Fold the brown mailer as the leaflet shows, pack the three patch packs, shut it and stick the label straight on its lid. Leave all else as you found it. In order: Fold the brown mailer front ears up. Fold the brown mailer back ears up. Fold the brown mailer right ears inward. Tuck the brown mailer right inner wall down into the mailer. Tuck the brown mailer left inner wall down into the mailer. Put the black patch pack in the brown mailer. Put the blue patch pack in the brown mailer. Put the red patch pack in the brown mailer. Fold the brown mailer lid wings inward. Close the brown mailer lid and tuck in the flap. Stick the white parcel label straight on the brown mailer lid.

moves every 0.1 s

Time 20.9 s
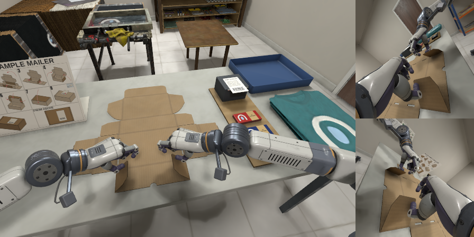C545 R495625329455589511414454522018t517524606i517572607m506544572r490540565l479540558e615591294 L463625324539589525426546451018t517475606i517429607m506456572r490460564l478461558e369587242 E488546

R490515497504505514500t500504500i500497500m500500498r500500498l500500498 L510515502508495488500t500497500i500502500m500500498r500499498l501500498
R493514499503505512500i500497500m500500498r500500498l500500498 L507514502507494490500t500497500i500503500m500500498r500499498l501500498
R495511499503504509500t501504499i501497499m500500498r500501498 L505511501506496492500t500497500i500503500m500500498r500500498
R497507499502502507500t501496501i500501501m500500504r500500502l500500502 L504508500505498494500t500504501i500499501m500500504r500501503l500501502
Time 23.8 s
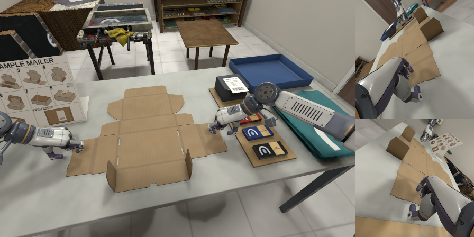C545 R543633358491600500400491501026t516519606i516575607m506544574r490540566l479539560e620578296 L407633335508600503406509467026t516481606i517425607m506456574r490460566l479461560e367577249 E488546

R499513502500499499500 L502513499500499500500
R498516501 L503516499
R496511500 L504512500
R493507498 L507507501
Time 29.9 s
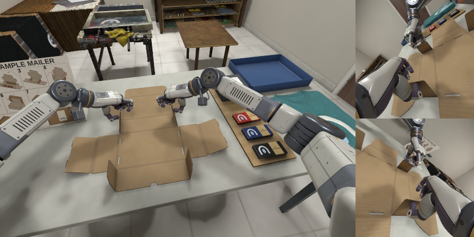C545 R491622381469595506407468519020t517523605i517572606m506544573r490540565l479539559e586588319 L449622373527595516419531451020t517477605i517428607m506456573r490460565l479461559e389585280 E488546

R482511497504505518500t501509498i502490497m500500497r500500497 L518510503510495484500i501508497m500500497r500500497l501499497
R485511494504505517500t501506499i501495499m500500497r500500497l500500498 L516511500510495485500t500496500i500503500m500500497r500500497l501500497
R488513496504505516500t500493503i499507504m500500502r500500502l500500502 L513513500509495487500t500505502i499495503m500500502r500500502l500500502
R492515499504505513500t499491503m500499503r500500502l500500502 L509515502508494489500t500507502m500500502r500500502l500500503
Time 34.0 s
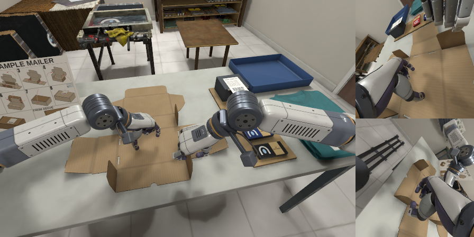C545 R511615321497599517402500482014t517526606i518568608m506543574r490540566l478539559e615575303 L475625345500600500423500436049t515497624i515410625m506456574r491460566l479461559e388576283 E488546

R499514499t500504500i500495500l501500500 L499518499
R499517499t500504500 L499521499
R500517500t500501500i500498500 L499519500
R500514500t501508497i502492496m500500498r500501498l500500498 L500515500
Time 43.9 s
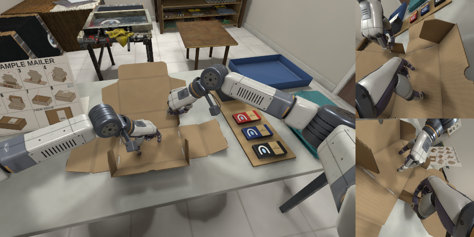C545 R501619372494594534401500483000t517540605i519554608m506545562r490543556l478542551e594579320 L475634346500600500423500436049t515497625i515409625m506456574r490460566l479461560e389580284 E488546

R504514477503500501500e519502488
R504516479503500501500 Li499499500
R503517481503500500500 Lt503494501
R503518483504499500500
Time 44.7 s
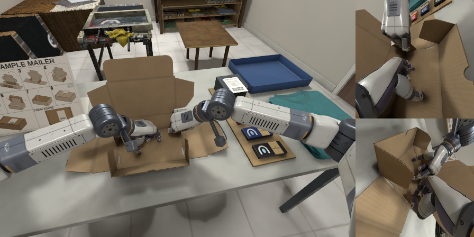C545 R503627359491588547402500482000t518540605i519554608m506545562r490543556l478542551e605582311 L475634346500600500423500436049t515497625i515409625m506456574r490460566l479461560e389580284 E488546

R501515497503500501500
R500513499502500500500
R500509501501500500500 Lt503495500i499500500
R500508502
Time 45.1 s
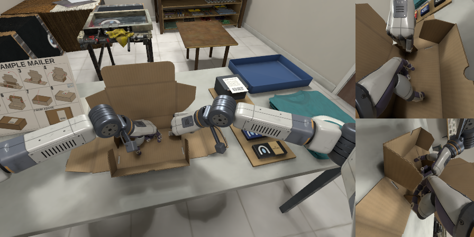C545 R504629358491586550402500482000t518540605i519554608m506545562r490543556l478542551e606584309 L475634346500600501423501436049t515497624i515409625m506456574r490460566l479461560e389580284 E488546

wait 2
L497515500t504495501
L497509500t504496502i500498500
L496497501499498500500
L495482501500496500500t503499501i499498500
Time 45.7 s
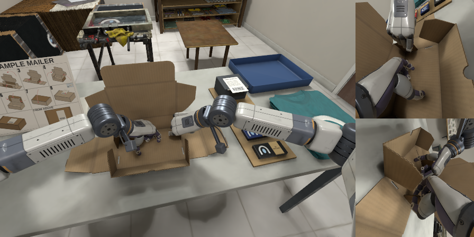C545 R503628357490586550402499482000t518540605i519554607m506545562r490543556l478542551e607583308 L474632345500600499424499436047t518494625i515407625m506456574r490460566l479461560e389580282 E488546

L494463499501493499500t501502500i500499500
L492451496500491499500t497505499i500501500
L489451495498488497500e487476495
L487457496496487495500i500501500
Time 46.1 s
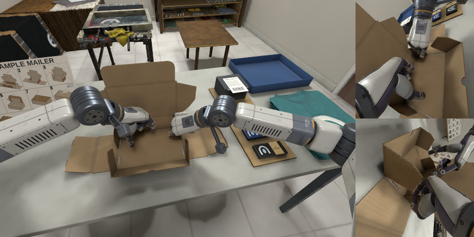C545 R504629357490586550402499482000t518540605i519554607m506545562r490543556l478542551e607584308 L471614343503600499433501426051t516498625i515407625m506456574r490460566l479461560e384573281 E488546

L486470497494487491500t499502500
L486482499493487488500
L486492500492487487500
L486496501492487486500i500501500
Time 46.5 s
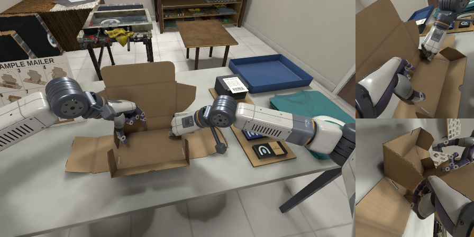C545 R504629357490586550402499482000t518540605i519554607m506545562r490543556l478542551e607583308 L466606342519598491448503414053t515500625i515407625m506456574r490460566l479461560e379570276 E488546

L487498501492488486500i501500500
Rt504520487i505481484 L487500501492488486500t500501500i500501500
L488501501492488486500t500496500i500505500m500500499r500499499l500500499
L488502501491488486500t500501500i500501500m500501500r500499500l500501500
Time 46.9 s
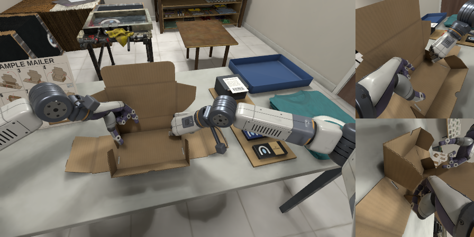C545 R504629357490586550402499482000t518540605i519554607m506545562r490543556l478542551e607583308 L462606341540591486464502407050t515498625i515411625m506456574r490460566l479461559e375573269 E488546

L488501501492489486500t500499500i500499500m500500501l500500501
L487502500492489486500m500500501r500500501l500500501
L487502500492488486500
L487503500492488486500
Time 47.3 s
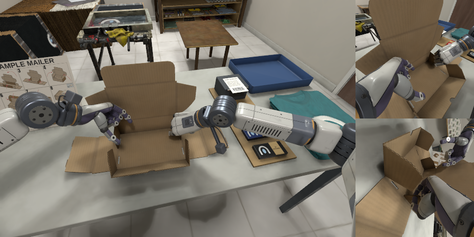C545 R504629357490586550402499482000t518540605i519554607m506545562r490543556l478542551e607583308 L457605341559579485479496402051t515499625i515408625m506456575r490460566l478461560e372575262 E488546

L488503501492488486500
L488503500492488485500t500501500i500501500
L488502500492488485500t500496500i500505500m500500498r500500499l501500499
L488502500492489486500t500501500i500501500m500500499
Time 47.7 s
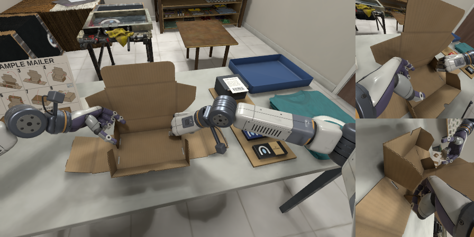C545 R504629357490586550402499482000t518540605i519554607m506545562r490543556l478542551e607583308 L453605341576564488494488401049t515497625i515411625m506456574r490460566l479461560e369577254 E488546

L488502500492489486500t500496500i500504500m500500499
L488503499492488486500t500500499i500498500m500500501
L489503499492488486500i500498500r500500501
L489503499492489486500t500501500e495498485
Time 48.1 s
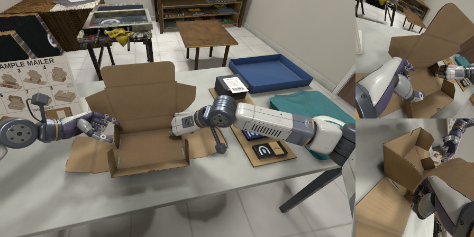C545 R504629357490586550402499482000t518540605i519554607m506545562r490543556l478542551e607583308 L449605340588547495507477403049t515497624i515410625m506456574r490460566l479461559e367578247 E488546

L489504500492489486500
L489505501492489486500
L492510503494491489500
L494515506495493492500
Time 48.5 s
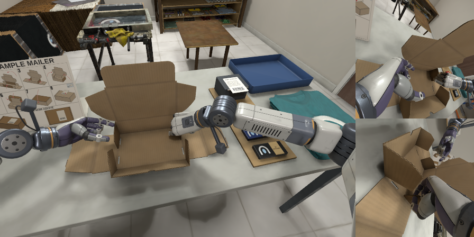C545 R504629357490586550402499482000t518540605i519554607m506545562r490543556l478542551e607583308 L445607341595531504515466407049t515497625i515409625m506456574r490460566l479461559e366578242 E488546

L497517507
Rt504519488 L500514506
L500508504500500500500
L500504502
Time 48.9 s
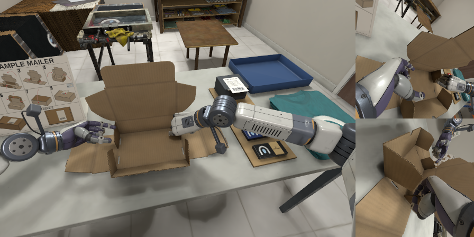C545 R504629357490586550402499482000t518540605i519554607m506545562r490543556l478542551e607583308 L445611342596529506516464408049t515497625i515409625m506456574r490460566l479461559e367581243 E488546

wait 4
L500501502
L500501503
hold
hold
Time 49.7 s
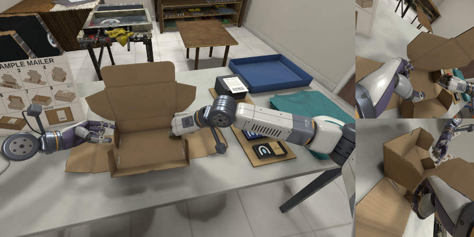C545 R504629357490586550402499482000t518540605i519554607m506545562r490543556l478542551e607583308 L445611343596529506516464408049t515497625i515409625m506456574r490460566l479461559e367581243 E488546

hold
L501506501500500499500
L503511501500501498500
L504513502500500498500
L504511503500500498500
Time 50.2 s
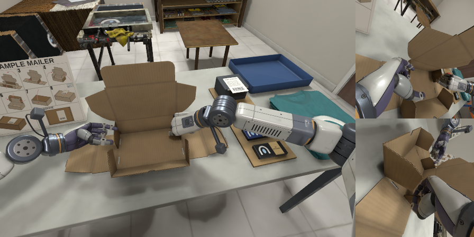C545 R504629357490586550402499482000t518539605i519554607m506545562r490543556l478542551e607583308 L446614343596527505515464408049t515497625i515410626m506456574r490460566l479461559e368584243 E488546

L503508502500499498500
L504507502500499497500
L504507502
Rt504515492i504485488 L504506502499500498500i497496499
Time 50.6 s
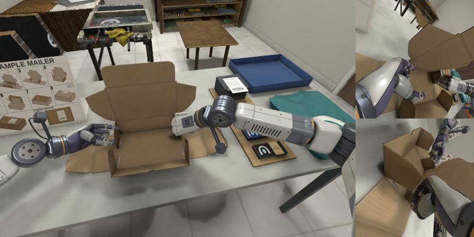C545 R504629357490586550402499482000t518539605i519554607m506545562r490543556l478542551e607584309 L447615344597524507515466407048t515497625i517413626m506456574r490460566l479461559e369586244 E488546

Rt501505498i501494497 L503506501i497495499
Rt500499500i500501500 L503506501498500499500i496494499
Rt500497500i500503500
Rt500495501i499505500 Li496493499
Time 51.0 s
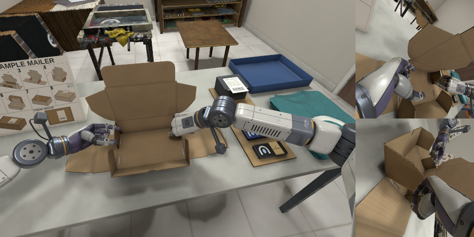C545 R504629357491586550402500482000t518538605i519555607m506545562r490543556l478542551e607584308 L448615344597523508516466407048t515497625i516413626m506456574r490460566l479461559e369586243 E488546

L502506500i496492498
Rt500499500 Li496492498
Li495492498
R500503502 Li495492498
R500499502m500499501 Li495491498
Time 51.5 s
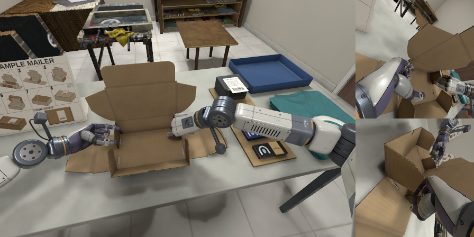C545 R504630357491586550402500482001t518536605i518559607m506546562r490543556l478542551e606584309 L448615344597523508516467407048t515497625i516411626m506456574r490460566l479461559e369586243 E488546

R500493502t500498500i500503500m500498504r500499502l500499501
R500480503t500497500m500499507r500499504l500499504 L501507501497501499500
R500470500499500500500t499494502i499505500r500498507l501498506
R502464490494500499500t499495501m500500506l501500504 L499507500i495490497
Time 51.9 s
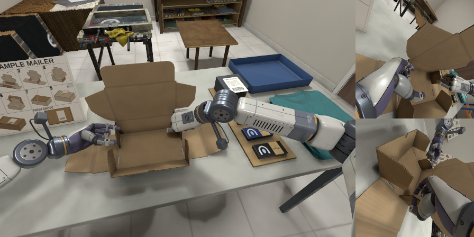C545 R504622357491587549402500482005t518533605i518562607m506544568r490541560l478540554e607581309 L448615343597523508515466407048t515497625i516411626m506456574r490460566l479461559e369587243 E488546

R505466478488501498500t499495501i499504500m500500506l501500502
R507473469483501497500t500497500r500500502l500500502
R508482465482501497500t500497500i499503500m500500502r500500502 Li494490497
R507489468483501497500i500502500m500500501r500500502
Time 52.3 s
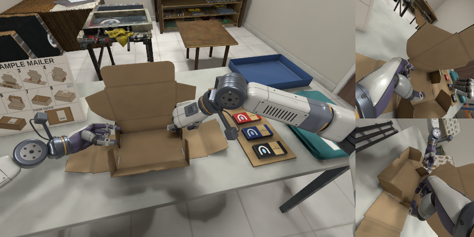C545 R506611345494595532401499483012t517528606i517566607m506544573r490540564l478540557e609575310 L448615343597523508515466407049t515497625i515410625m506456574r490460566l479461559e369587243 E488546

R506494474485500497500r500500502l501500501
R503500485490500498500r500500502l501500501 Li494490498
R501506494495500499500
R500507499l500499501
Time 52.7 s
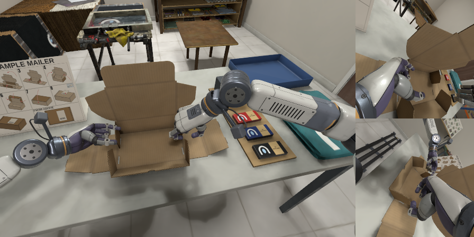C545 R508610336497598518401500484014t517527606i517567607m506544574r490540566l479540559e610574310 L448614343597523508515467407049t515497625i515409626m506456574r490460566l479461559e369587243 E488546

R499504501 Li495490497
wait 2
Li495490497
hold
R499500501
hold
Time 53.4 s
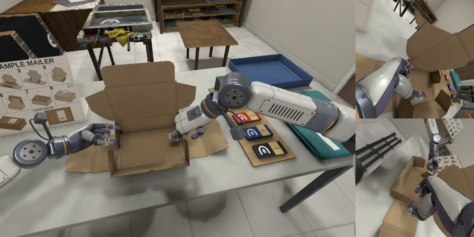C545 R508611336497598518401500484014t517527606i517567607m506544574r490540566l478539559e610575309 L448615343597523508515467407049t515497625i515410625m506456574r490460566l479461559e369587243 E488546

hold
hold
R500508502t500501500
R501515502t500504499i500496499r500500499e502500498
R501519502t500504500i500496500r501500500e502503497
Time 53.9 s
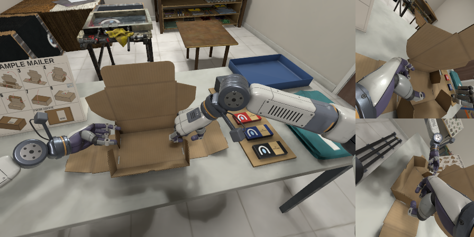C545 R508613336497598517401500484012t517528606i517567607m506544574r490540566l478539559e610575309 L448614343597523508515467407049t515497625i515410625m506456574r490460566l479461559e369587244 E488546

R500517502t500504500i500496500r501500500
R499515502i500496501r500500501
R499511502i500496500r499500500
R500507501t500502500 Li495490498
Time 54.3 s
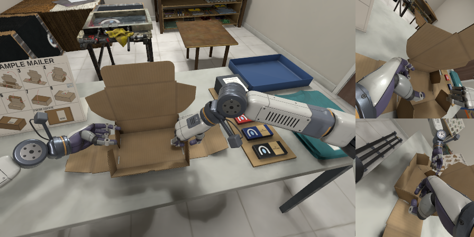C545 R509619336497598518401500484006t517532606i518562608m507544574r490540566l478539559e610577308 L448614343597523508515467407049t515497625i515409625m506456574r490460566l479461559e369587243 E488546

R500503501t500502500i500498500
Rt501503498i501496498m500500499r500500499l501500499
Rt500502500i500497500m500500501r501500500l501500500
Rt500503500m500500501
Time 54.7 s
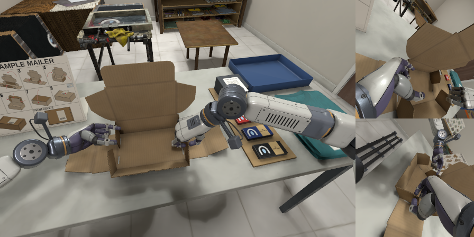C545 R509619336497598518401500484001t518535605i519558607m507544573r490540566l479539559e610577308 L448614343597523508515467407050t515497625i515408626m506456574r490460566l479461559e369587243 E488546

Rt500502500i500498500m499500500
Rt501509495i502491495m500500497r500500498l500501498 Li495492497
Rt500500499i500498499m499500500r499500500l500501500
Rt501505498i501494498m500500499r499500498l500500499
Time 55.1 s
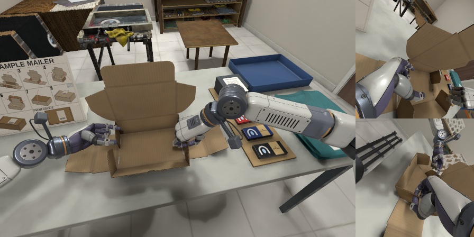C545 R509619336497598518401500484000t518538604i519554606m506543573r490540565l479540558e610577308 L448615343597523508515467407049t515497625i515410626m506456574r490460566l479461559e369587243 E488546

Rt501505498i501494498m500500497r500500497l500500498
Rt502513493i503488493
Rt503518488i504484488m500500497r500500497l501501498
Rm500500497r500500497l501501498
R499502502t503520487i504482487m500500497l501501498
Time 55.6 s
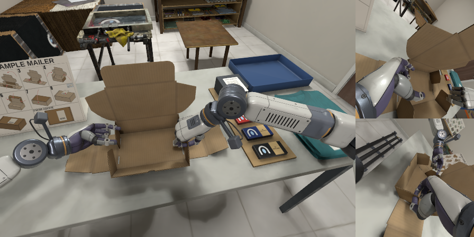C545 R509619336497598518401500484000t518539605i519553606m506544569r490540561l479540555e610577308 L448615343597523508515467407049t515497625i515410625m506456574r490460566l479461559e369587243 E488546

R498505506m500500497r500500497l500500498
R498508510m500500497r500501497l500500498
R497510514m500500497l500500498
R497513518
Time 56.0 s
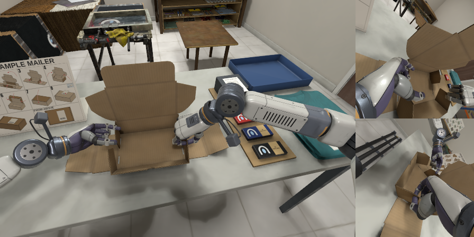C545 R508620339496598518401499484000t518539605i519553606m506544565r490541558l479540553e609578309 L448615344597523508515467407049t515497625i515409625m506456574r490460566l479461559e369587244 E488546

R496516522i504481487m500501498r499501498l500501498
R496518523
R496519520
R497518517r500502499 L499508500498500500500
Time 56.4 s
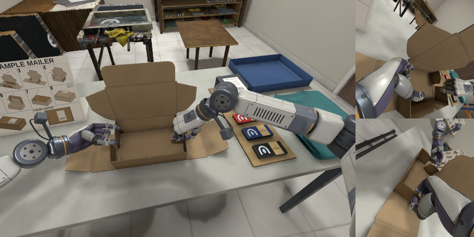C545 R506625347497598517401500484000t518539605i519553607m506545563r490542556l478541551e605580311 L448615344597523508515467407050t515497625i515408625m506456574r490460566l479461559e369587243 E488546

R497516513 L500510499502500501500
R498513510 L500512498508500501500i495493498
R498509506 L500513498512500502500i495494498
L500514499513500502500
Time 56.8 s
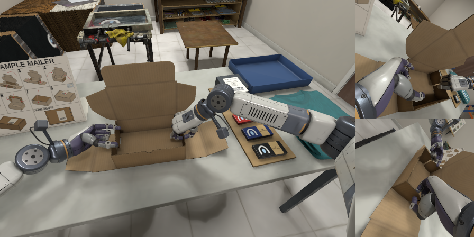C545 R505628350497598518401499484000t518539605i519553607m506545563r490543556l478541551e603582313 L449616343597524511516479403051t515497625i515405625m506456574r490460566l479461559e370591241 E488546

R500508504 L500515501513500502500i496498499
L500515502511500501500i496499499
L500514503507500501500
L500513503504500500500t500499499i498504497
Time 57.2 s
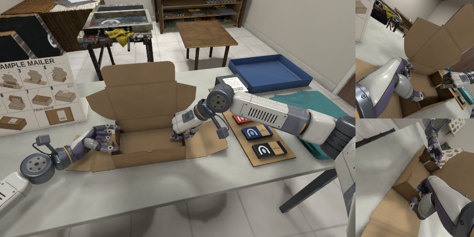C545 R505628350496598518401499484000t518539605i519553607m506545563r490543556l478541551e603582313 L449619343596524515516498401051t517497625i515406625m506456574r490460566l479461559e376601237 E488546

L500512503t498496495i499507495
Li500505497
Lt495496501i499505500m500500499r500500499
Rt501516491i503485490 Lt494495502i499506499m500500497r500500497l500500498
